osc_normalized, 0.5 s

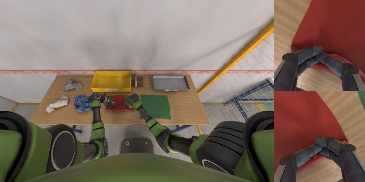R 452 83 34, -1 -2 -100, -56 -83 2, 0, tips 0 -3 141, 12 1 143, -12 5 144. L 452 261 34, -1 1 -100, 41 -91 -2, 0, tips 0 2 140, 12 -1 143, -12 -6 144. Base. Head 0 58. Camera 101 1 882, 53 0 -85, 0 -100 0

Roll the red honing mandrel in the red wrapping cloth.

[0.035, 0.000, -0.051, 0.000, 0.000, 0.000, 1.00, 0.000, 0.000, 0.000, 0.000, 0.000, 0.000, 0.000, 0.000, 0.000, 0.037, 0.000, -0.051, 0.000, 0.000, 0.000, 1.00, 0.000, 0.000, 0.000, 0.000, 0.000, 0.000, 0.000, 0.000, 0.000, 0.000, 0.000, 0.000, 0.000, 0.000]
